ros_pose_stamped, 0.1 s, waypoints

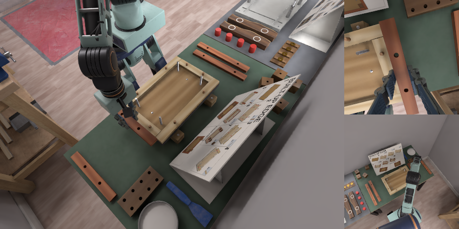R 396 -353 124, 0 -1 -100, 0 -100 1, 31. Base. Camera 734 -465 706, -35 34 -87, 75 66 -5
pose: {position: {x: 0.3958, y: -0.3528, z: 0.1240}, orientation: {x: 1.000, y: -0.002, z: -0.001, w: 0.004}}
gripper: {position: 0.0308}
base: {forward: 0.0000, left: 0.0000, turn_left: 0.000}

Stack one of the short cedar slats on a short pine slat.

pose: {position: {x: 0.4030, y: -0.3184, z: 0.1312}, orientation: {x: 1.000, y: -0.014, z: -0.001, w: 0.000}}
gripper: {position: 0.0004}
base: {forward: 0.0001, left: -0.0005, turn_left: -0.001}
